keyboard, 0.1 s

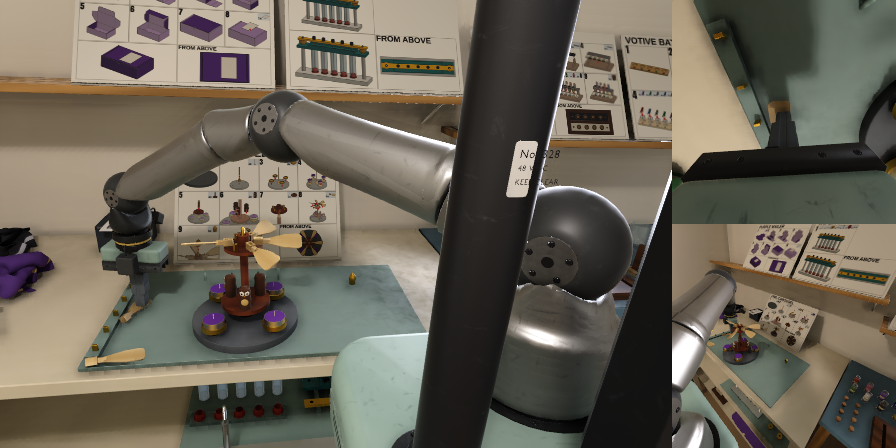R -372 468 741, 0 100 0, 100 0 -3, 0. Camera 1295, 1 36 93, 100 -4 0

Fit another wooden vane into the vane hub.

> d7
